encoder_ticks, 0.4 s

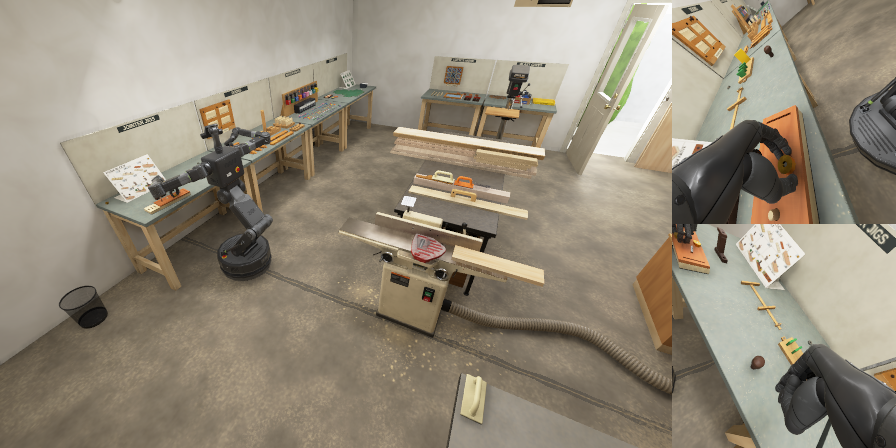R joints 80 104 -70 117 107 -62 -17, 337 -430 1067, 0 0 -100, 88 47 0, 0, tips 21 44 80, 17 48 125, 6 44 75, -10 40 67, -22 38 60. L joints 74 69 -88 107 108 -52 -51, 396 247 907, 0 0 -100, -22 98 0, 29, tips 15 -25 124, 24 -68 125, 6 -69 125, -10 -41 63, -22 -39 57. Torso joints 323. Base. Camera -1913 1684 2289, 36 -72 -59, -90 -44 -1
2961,3232,1254,3378,3264,1347,1860,0,21,44,80,17,48,125,6,44,75,-10,40,67,-22,38,60,2896,2835,1044,3268,3281,1458,1471,29,15,-25,124,24,-68,125,6,-69,125,-10,-41,63,-22,-39,57,323,0,0,2048

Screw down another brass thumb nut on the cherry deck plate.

2961,3232,1253,3378,3264,1347,1860,0,21,44,80,18,49,125,6,44,75,-10,40,67,-22,38,60,2887,2898,1017,3431,2850,1580,2161,28,15,-25,124,24,-69,125,6,-69,125,-10,-40,66,-21,-39,60,323,0,0,2048
